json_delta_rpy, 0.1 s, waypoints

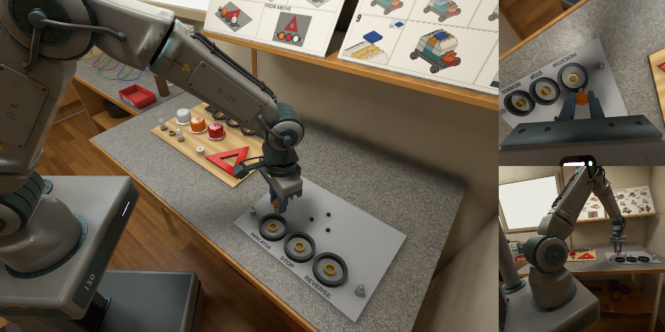R 583 110 854, 0 -1 -100, -47 88 -1, 23. Base. Camera 559 -289 1355, -7 73 -68, 100 5 -5

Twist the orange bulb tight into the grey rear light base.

{"arm": {"position": {"x": -9.2, "y": -18.9, "z": -5.2}, "rotation": {"roll": -0.1, "pitch": 0.3, "yaw": 5.9}, "grip": 0.19}, "base": {"forward": 0.2, "left": 0.0, "turn_left": 0.0}}
